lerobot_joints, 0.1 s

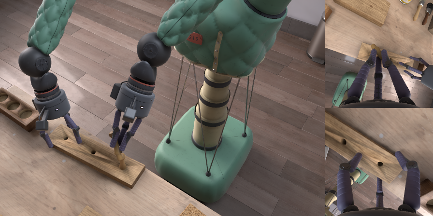R joints 7 71 8 49 -2 45 106, 727 -141 902, 13 30 -95, 92 -38 0, 84. L joints -10 28 60 50 105 -22 127, 707 55 1013, 60 -2 -80, 66 -55 51, 15. Torso joints 360. Camera 1011 397 1642, -55 -38 -75, -58 82 0
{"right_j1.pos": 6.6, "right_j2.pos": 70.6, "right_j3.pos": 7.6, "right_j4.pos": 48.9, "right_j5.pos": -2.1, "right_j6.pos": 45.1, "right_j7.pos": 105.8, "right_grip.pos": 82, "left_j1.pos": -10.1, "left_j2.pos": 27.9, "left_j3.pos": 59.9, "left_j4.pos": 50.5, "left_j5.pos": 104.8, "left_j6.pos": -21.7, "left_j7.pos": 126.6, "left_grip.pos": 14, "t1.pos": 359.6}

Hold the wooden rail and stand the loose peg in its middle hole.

{"right_j1.pos": 6.7, "right_j2.pos": 70.8, "right_j3.pos": 7.5, "right_j4.pos": 48.8, "right_j5.pos": -2.0, "right_j6.pos": 45.2, "right_j7.pos": 105.6, "right_grip.pos": 60, "left_j1.pos": -10.9, "left_j2.pos": 30.7, "left_j3.pos": 58.1, "left_j4.pos": 49.0, "left_j5.pos": 121.8, "left_j6.pos": -15.5, "left_j7.pos": 140.4, "left_grip.pos": 0, "t1.pos": 359.6}
